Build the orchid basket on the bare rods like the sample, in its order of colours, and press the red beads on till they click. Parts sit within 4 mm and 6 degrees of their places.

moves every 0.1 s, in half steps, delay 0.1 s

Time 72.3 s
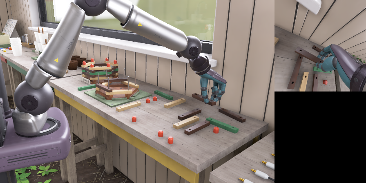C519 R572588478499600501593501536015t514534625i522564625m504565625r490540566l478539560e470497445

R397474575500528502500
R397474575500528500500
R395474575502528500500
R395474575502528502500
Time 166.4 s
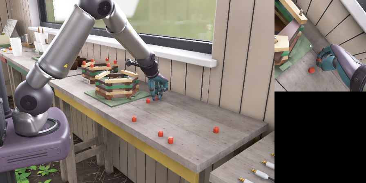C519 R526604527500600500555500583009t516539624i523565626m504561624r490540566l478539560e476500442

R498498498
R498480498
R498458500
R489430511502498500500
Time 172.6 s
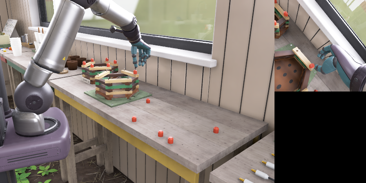C519 R509571555500600499555501584030t516525625i524570625m506570625r490540566l478539560e463494453

R563520394
R563522392
R563522392
R563524390
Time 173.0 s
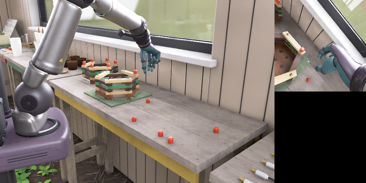C519 R520574537500600500555500584031t515524625i524570625m506570625r490540566l478539560e464493442

R565524389
R565524389
R565524391e525524428
R565524391
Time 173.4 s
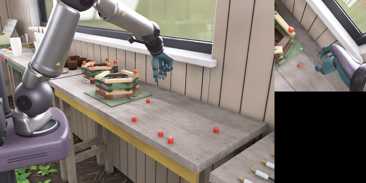C519 R531579517500600500555500584031t515524625i524570625m506570625r490540566l478539560e466494430

R565524391
R563524392
R563524392
R563524392
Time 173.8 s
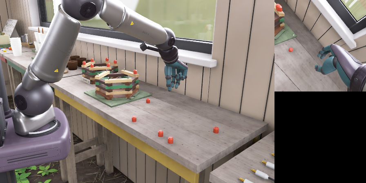C519 R543583498500600500555500584031t515524625i524570625m506570625r490540566l478539560e471500417

R563524392
R563524392
R563524392
R563524392e522554440
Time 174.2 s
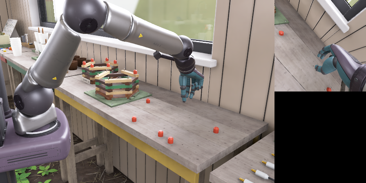C519 R555588479500600500555500584031t515524625i524570625m506570625r490540566l478539560e474507406

R563524392
R561524394
R559522398
R552520412
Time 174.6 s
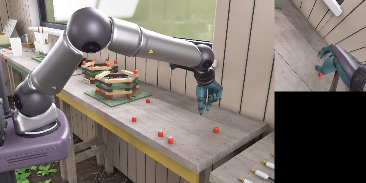C519 R568593458500600500555500584031t515524625i524570625m506570625r490540566l478539560e479518395

R541516431
R525510454
hold
hold
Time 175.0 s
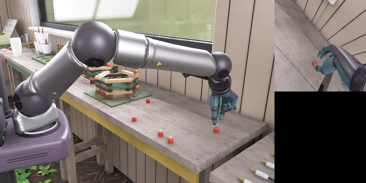C519 R573595448500600500555500584031t515524625i524570625m506570625r490540566l478539560e481523392

hold
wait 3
R498498504
hold
hold
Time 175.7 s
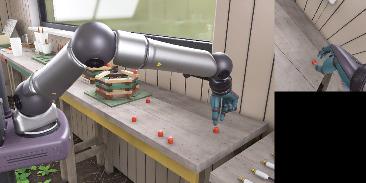C519 R573595448500600500555500584031t515524625i524570625m506570625r490540566l478539560e481523392

hold
R496516502
R496534502
R496546502
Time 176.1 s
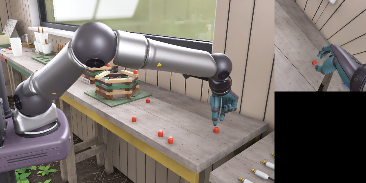C519 R573596448500600500555500584031t515524625i524570625m506570625r490540566l478539560e481523392

R498544500
R498532500
hold
hold
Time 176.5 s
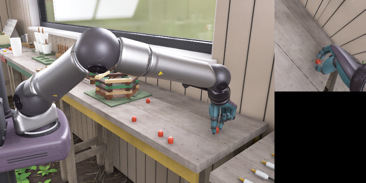C519 R573604448500600500555500584031t515524625i524570625m506570625r490540566l478539560e483526391

hold
Rt501509500i498497501m498496501
Rt501511499i498496500m498495499
Rt501511499i499495499m498494499
Rt501512498i499493498m499494498
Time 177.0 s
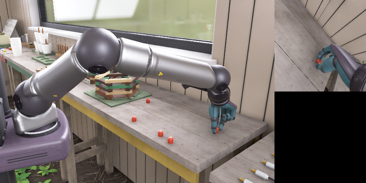C519 R573604448500600500555500584019t516532624i522567625m505566625r490540566l478539560e483527391

Rt501511498m500495499
Rt501512498m500495499
Rt501514496i500496500m500495499
Rt500514495
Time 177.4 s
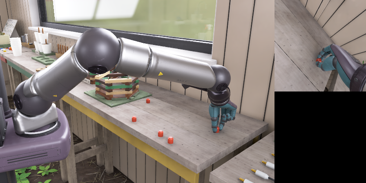C519 R573604448500600500555500584010t517538624i522565625m504563625r490540566l478539560e483527391

Rt500515495m500494498
Ri499494499
Rt500513496
hold
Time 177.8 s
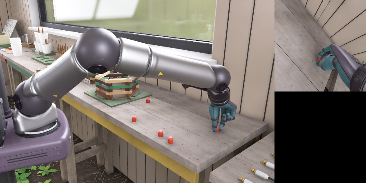C519 R573604448500600500555500584009t517541624i522566626m503563625r490540566l478539560e483527391

hold
R498476500
R494454502
R479434521
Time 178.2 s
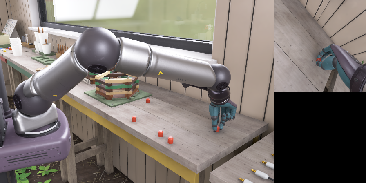C519 R573602448500600500555500584009t517541624i522566626m503563625r490540566l478539560e483526391

R459434543
R436446566502500500500e463446515
R419462582e459444517
R412472590
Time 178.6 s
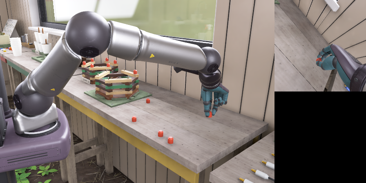C519 R566591457500600500555499584009t517541624i522566626m503563625r490540566l478539560e478518393

R410474594
R410476594502500500500
R410476592
R410476592
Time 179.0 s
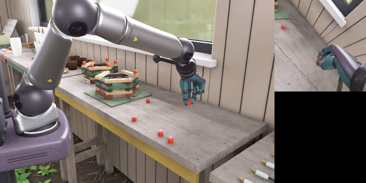C519 R550587473501600501555499584009t517541624i522566626m503563625r490540566l478539560e470507399

R410476592502500500500
R410476592
R410476592
R410476592
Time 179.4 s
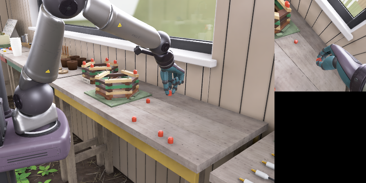C519 R534583490501600502555498584009t517541624i522566626m503563625r490540566l478539560e462498408

R410476592502500500500
R410476592
R410476590
R410474590
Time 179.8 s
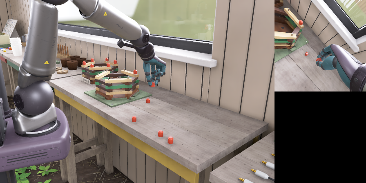C519 R518579506501600502555498584009t517541624i522566626m503563625r490540566l478539560e454490419

R410476590502500500500
R414476588
R419478584
R434480567502500500500
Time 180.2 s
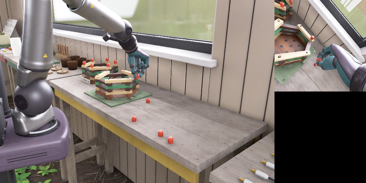C519 R503575523501600503555497584009t517541624i522566626m503563625r490540566l478539560e444486430

R451484549
R472490526
R487496511
hold
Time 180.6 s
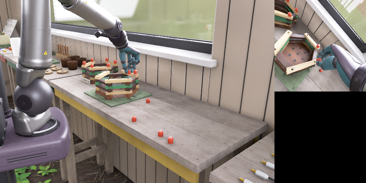C519 R495573531501600503555497583009t517541624i522566626m503563625r490540566l478539560e440484436

hold
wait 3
R502500494
hold
hold
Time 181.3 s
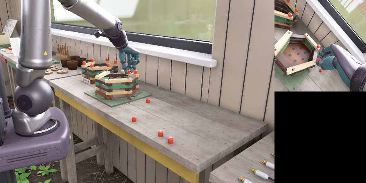C519 R495573531501600503555496583009t517541624i522566626m503563625r490540566l478539560e440484436

hold
hold
R496508496
R494520496
R496528496
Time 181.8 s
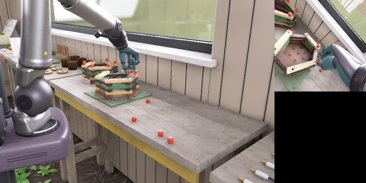C519 R494574531501600503555496583009t517541624i522566626m503563625r490540566l478539560e440484436

R498528496
R498518498
hold
hold
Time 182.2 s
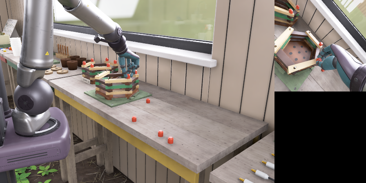C519 R494578531501600504555496583009t517541624i522566626m503563625r490540566l478539560e442485437

hold
R500500496t500506498i500497499m500497499
Rt500499500i500499500m500499500
R500496496t500498500i500502500m500502500
R500492498t500496500i499504500m500504500
R500482498496500500500t499484500i500510500m500511500
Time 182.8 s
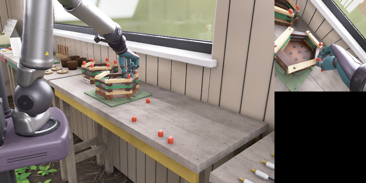C519 R494578530501600503555496583013t517539625i522568626m503565626r490540566l478539560e442485436

R500472502494500502500i501509499m502511500e504502496
R507466510494500502500t499489500i501502500m503504500
R513468517i501495500m503497500
R520480529t499499500i501494500
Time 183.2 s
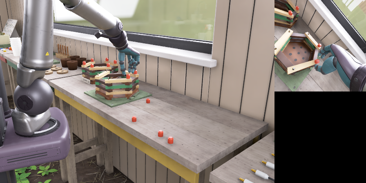C519 R495573531500600500555500583035t516524625i523575626m505574626r490540566l478539560e443485436

R522494533m501497500
R518508525
R509518511
R502524502
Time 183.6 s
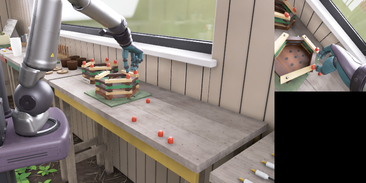C519 R498573537500600500555500584032t515523625i524570626m506570626r490540566l478539560e449487438

R498526498
R498530496
R500536496t500502500
hold
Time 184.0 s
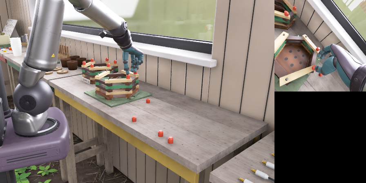C519 R498575537500600500555500584033t514522624i524570626m506570626r490540566l478539560e451487440

R502534494500500500500t501503500
R502534494
hold
Rt501503501
R502530496
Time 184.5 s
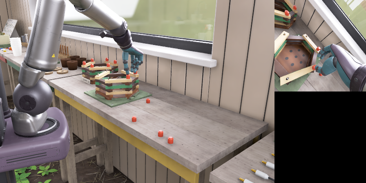C519 R498575537499600499555501584032t514523624i524570626m506570626r490540566l478539560e452488440

R502512496t502504501
R502492494
R505476486504496498500
R506468474504492496500
R514482441504486498500t499499500
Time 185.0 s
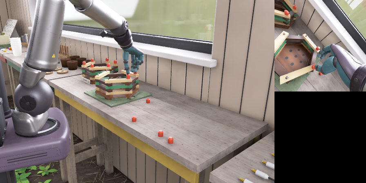C519 R499574536499600499554502584029t516526625i524570626m506570626r490540566l478539560e451487439

R522506408502482500500t499498500e495502432
R530524384502480500500e510510413
R534530375500478500500e521520398
R534532373500476500500t500499500
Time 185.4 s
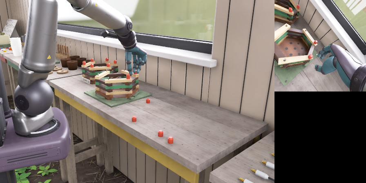C519 R502573523500600500546500589030t515525625i524570626m506570626r490540566l478539560e449487428

R534532373500476500500
R534532373500476500500
R534532373500478500500
R534532375500478500500
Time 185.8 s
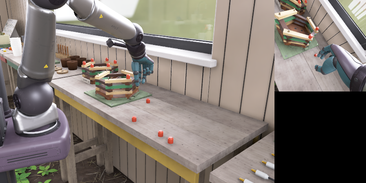C519 R509579501500600500532500595031t515524625i524570626m506570626r490540566l478539560e454494408

R534532375500478500500
R534532375500476500500
R532534376498476500500
R532534376498476500500
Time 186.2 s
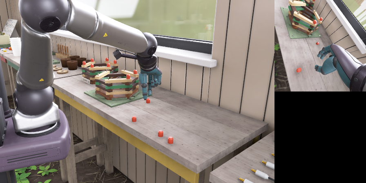C519 R515585479500600501519499598031t515524625i524570626m506570626r490540566l478539560e456506389

R532534378498476500500
R532532380500478500500
R530530386500480500500
R524524406498482500500
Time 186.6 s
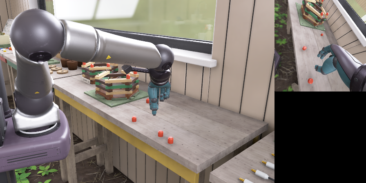C519 R521591457500600501504499600031t515524625i524570626m506570626r490540566l478539560e456518376

R517518431498486500500
R510510463
hold
hold
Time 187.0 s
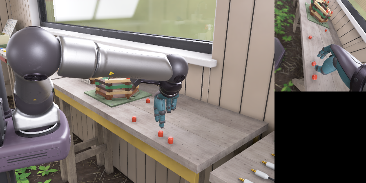C519 R525595443500600500495500600031t515524625i524570626m506570626r490540566l478539560e456525371

hold
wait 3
R498498504
hold
hold
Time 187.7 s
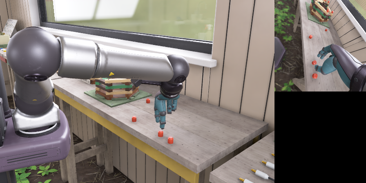C519 R525595443500600500495500600031t515524625i524570626m506570626r490540566l478539560e456525371

hold
R496518500
R496536500
R496548500
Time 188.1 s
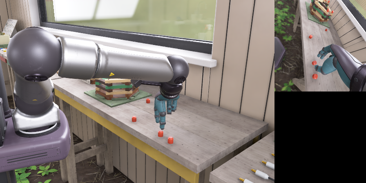C519 R525598443500600500495500600031t515524625i524570626m506570626r490540566l478539560e457526371

R498546502
R498530500
R498514500
hold
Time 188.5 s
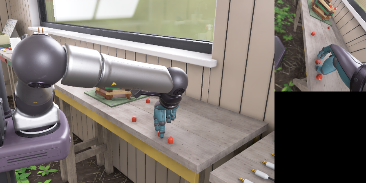C519 R525604443500600500495500600031t515524625i524570626m506570626r490540566l478539560e458528370

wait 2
Rt500507501i498497501m498496501
Rt500510499i498494499m498494499
Rt501511499i499493499m498494499
Rt502513498i500493498m499493498
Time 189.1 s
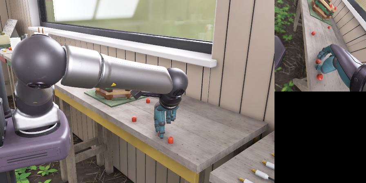C519 R525604443500600500495500600023t515529625i522567626m505567626r490540566l478539560e458528370

Rt502511498i500494498m500494498
Rt501512497i499493498m500494498
Rt501514496m500494498
Rt500514496
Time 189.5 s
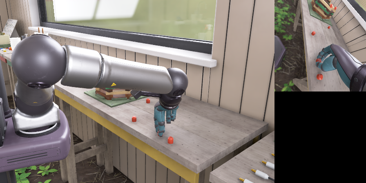C519 R525604443500600500495500600010t516537624i522563625m504561624r490540566l478539560e458528370

Rt499514495
Rt499514495
Ri499492498
hold
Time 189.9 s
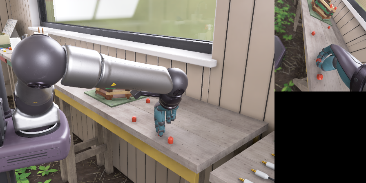C519 R525604443500600500495500600009t516538624i522564625m503561625r490540566l478539560e458528370

hold
R498478502e496498500
R496456504
R486436523
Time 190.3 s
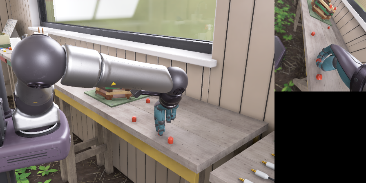C519 R525602443500600500495500600009t516538624i522564625m503561625r490540566l478539560e458528370

R471432546
R455444573502500500500
R442460592
R437470602502500502500
